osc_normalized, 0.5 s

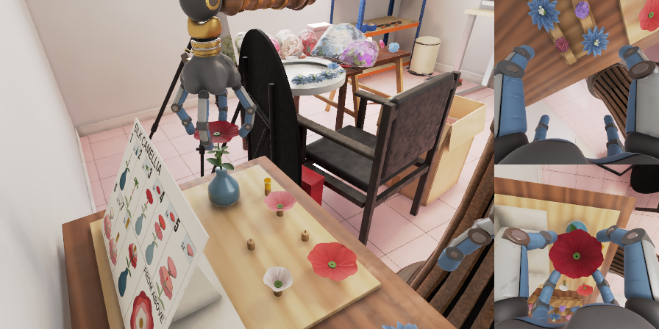R 516 -619 225, 0 0 -100, -59 81 0, 105, tips 0 -62 179, 64 0 179, 0 62 179, -64 0 179. L 582 28 261, 0 0 -100, 0 -100 0, 195, tips 0 110 179, 110 0 179, 0 -110 179, -110 0 179. Camera 939 -42 601, -55 -62 -56, -72 69 -5

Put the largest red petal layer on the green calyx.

[0.000, 0.000, -0.030, 0.000, 0.000, 0.000, -0.05, 0.000, 0.000, 0.000, 0.000, 0.000, 0.000, 0.000, 0.000, 0.000, 0.000, 0.000, 0.000, -0.001, -0.001, 0.001, 0.000, 0.000, 0.000, -1.00, 0.000, 0.000, 0.000, 0.000, 0.000, 0.000, 0.000, 0.000, 0.000, 0.000, 0.000, 0.000]
